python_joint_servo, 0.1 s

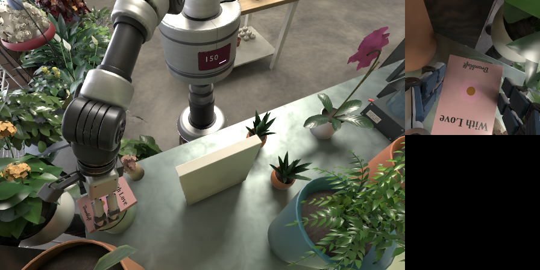R joints 38 76 32 -20 54 50, 585 -517 1041, 9 -41 -91, -98 -20 0, 89. Torso joints 204. Camera 804 -331 1534, -50 20 -84, 41 91 -2
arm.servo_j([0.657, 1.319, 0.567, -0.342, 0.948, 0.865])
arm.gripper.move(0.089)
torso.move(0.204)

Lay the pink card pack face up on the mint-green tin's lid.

arm.servo_j([0.656, 1.318, 0.573, -0.343, 0.944, 0.868])
arm.gripper.move(0.103)
